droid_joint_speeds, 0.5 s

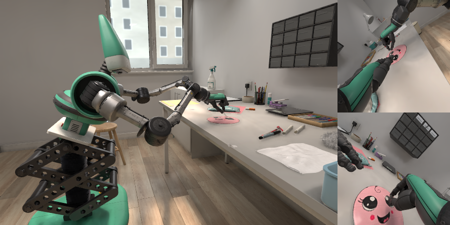R joints 79 27 -41 95 11 -67 42, 776 -128 796, 48 0 -87, 87 0 48, 0, tips 15 38 124, 17 51 125, 7 43 73, -10 40 65, -21 39 58. L joints 96 26 -46 63 90 -75 -45, 728 87 778, 7 -19 -98, -34 92 -21, 28, tips 56 -104 75, 26 -141 100, 5 -153 102, -18 -145 97, -40 -123 86. Torso joints 45. Camera 213 -1064 1009, 25 95 -20, 96 -26 -2

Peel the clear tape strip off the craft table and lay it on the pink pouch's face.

[0.10, -0.07, 0.02, -0.16, 0.24, -0.20, -0.14, 1.00, 0.000, 0.000, 0.000, 0.000, 0.000, 0.000, 0.000, 0.000, 0.000, 0.000, 0.000, 0.000, 0.000, 0.000, 0.000, 0.00, 0.00, 0.00, 0.00, 0.00, 0.00, 0.00, 0.70, 0.000, 0.000, 0.000, 0.000, 0.000, 0.000, 0.000, 0.000, 0.000, 0.000, 0.000, 0.000, 0.000, 0.000, 0.003, 0.000]
